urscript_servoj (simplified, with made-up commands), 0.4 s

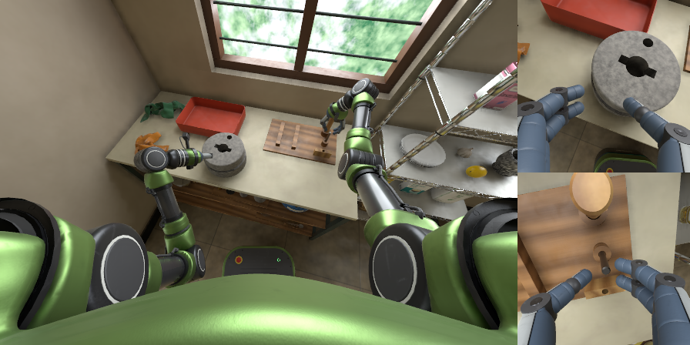R joints 17 49 52 35 -97 98, 722 -369 129, -3 -9 -100, -34 -94 9, 28, tips 0 -23 146, 12 22 147, -12 22 146. L joints 18 -1 132 50 -101 83, 519 250 192, 61 2 -79, 3 -100 0, 47, tips 0 33 145, 12 -32 146, -12 -32 147. Torso joints 567. Base. Camera 100 -1 795, 49 0 -87, 0 -100 0
right: servoj([0.3032, 0.8574, 0.9037, 0.6126, -1.6986, 1.7134])
right: rq_move(199)
right: set_thumb([0.000, -0.023, 0.146])
right: set_index([0.012, 0.022, 0.147])
right: set_middle([-0.012, 0.022, 0.146])
left: servoj([0.3131, -0.0236, 2.3086, 0.8687, -1.7632, 1.4490])
left: rq_move(160)
left: set_thumb([0.000, 0.033, 0.145])
left: set_index([0.012, -0.032, 0.146])
left: set_middle([-0.012, -0.032, 0.147])
set_torso([0.567])
set_base([0.000, 0.000, 0.0000])

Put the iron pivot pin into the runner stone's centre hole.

right: servoj([0.3021, 0.8488, 0.8530, 0.6066, -1.6476, 1.6807])
right: rq_move(198)
left: rq_move(159)
left: set_index([0.012, -0.031, 0.146])
left: set_middle([-0.012, -0.031, 0.146])
set_base([0.000, 0.000, 0.0001])
